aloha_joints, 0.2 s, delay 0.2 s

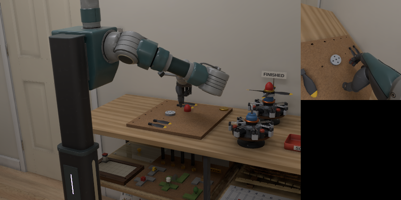R joints 46 53 -63 110 45 -57 32, 529 -139 100, -1 0 -100, 91 41 -1, 64, tips 15 7 124, 24 86 125, 7 86 125, -10 40 66, -21 39 59. Torso joints 777. Base. Camera -1105 -952 695, 82 49 -30, 50 -86 -5
[0.802, 0.932, -1.098, 1.919, 0.785, -0.993, 0.553, 0.67, 0.015, 0.007, 0.124, 0.024, 0.086, 0.125, 0.007, 0.086, 0.125, -0.010, 0.040, 0.066, -0.021, 0.039, 0.059, 0.777, 0.000, 0.000, 0.000]

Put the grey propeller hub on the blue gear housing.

[0.825, 0.704, -1.161, 1.789, 0.643, -1.044, 0.635, 0.67, 0.015, 0.007, 0.124, 0.024, 0.087, 0.125, 0.007, 0.086, 0.126, -0.010, 0.040, 0.065, -0.022, 0.039, 0.058, 0.777, 0.000, 0.000, 0.000]
